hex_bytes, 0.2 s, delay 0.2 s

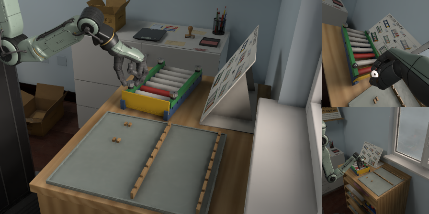R -88 539 1128, 2 100 1, 95 -2 32, 21, tips 19 36 149, 31 76 150, 8 76 150, -14 52 67. Base. Camera 668, 2 49 87, 100 -4 0

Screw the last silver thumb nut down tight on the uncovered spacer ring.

92287F8237F680F641F27800800800800800800800800800800800800800800800
